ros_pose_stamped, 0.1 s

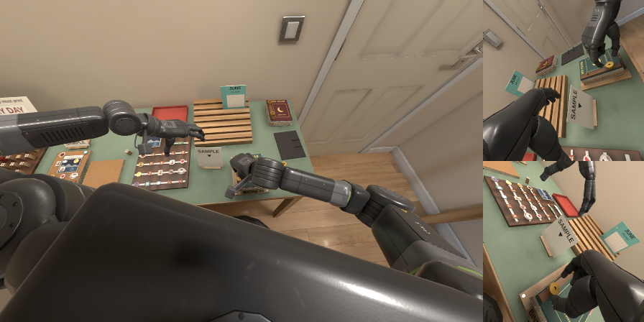R 281 98 102, 0 0 -100, 62 78 0, 21, tips 15 21 124, 15 73 126, 6 43 74, -10 40 66, -22 39 60. L 307 315 163, 0 0 -100, -73 68 0, 96, tips 15 23 117, 21 -117 118, 4 -118 119, -13 -118 115, -28 -115 94. Base. Head 17 62. Camera 52 22 669, 45 14 -88, 29 -96 0
right_pose: {position: {x: 0.2805, y: 0.0982, z: 0.1023}, orientation: {x: -0.329, y: -0.944, z: -0.002, w: 0.000}}
right_gripper: {position: 0.0213}
right_thumb: {thumb_x: 0.0151, thumb_y: 0.0215, thumb_z: 0.1243}
right_index: {index_x: 0.0149, index_y: 0.0726, index_z: 0.1256}
right_middle: {middle_x: 0.0061, middle_y: 0.0429, middle_z: 0.0737}
right_ring: {ring_x: -0.0100, ring_y: 0.0401, ring_z: 0.0660}
right_little: {little_x: -0.0215, little_y: 0.0386, little_z: 0.0597}
left_pose: {position: {x: 0.3070, y: 0.3149, z: 0.1626}, orientation: {x: 0.399, y: -0.917, z: 0.000, w: 0.000}}
left_gripper: {position: 0.0960}
left_thumb: {thumb_x: 0.0150, thumb_y: 0.0233, thumb_z: 0.1171}
left_index: {index_x: 0.0210, index_y: -0.1170, index_z: 0.1177}
left_middle: {middle_x: 0.0039, middle_y: -0.1175, middle_z: 0.1189}
left_ring: {ring_x: -0.0125, ring_y: -0.1180, ring_z: 0.1149}
left_little: {little_x: -0.0283, little_y: -0.1149, little_z: 0.0944}
base: {forward: 0.0000, left: 0.0000, turn_left: 0.000}
head: {pan: 0.295, tilt: 1.080}

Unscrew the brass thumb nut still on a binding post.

right_pose: {position: {x: 0.2808, y: 0.0983, z: 0.1020}, orientation: {x: -0.331, y: -0.944, z: -0.002, w: 0.000}}
right_thumb: {thumb_x: 0.0152, thumb_y: 0.0216, thumb_z: 0.1243}
right_index: {index_x: 0.0148, index_y: 0.0723, index_z: 0.1256}
right_middle: {middle_x: 0.0061, middle_y: 0.0431, middle_z: 0.0740}
right_ring: {ring_x: -0.0101, ring_y: 0.0401, ring_z: 0.0655}
right_little: {little_x: -0.0213, little_y: 0.0386, little_z: 0.0597}
left_pose: {position: {x: 0.3069, y: 0.3147, z: 0.1626}, orientation: {x: 0.399, y: -0.917, z: 0.000, w: 0.000}}
left_thumb: {thumb_x: 0.0151, thumb_y: 0.0230, thumb_z: 0.1172}
left_index: {index_x: 0.0211, index_y: -0.1169, index_z: 0.1171}
left_middle: {middle_x: 0.0039, middle_y: -0.1183, middle_z: 0.1185}
left_ring: {ring_x: -0.0126, ring_y: -0.1179, ring_z: 0.1146}
left_little: {little_x: -0.0281, little_y: -0.1152, little_z: 0.0941}
base: {forward: 0.0000, left: -0.0001, turn_left: 0.000}
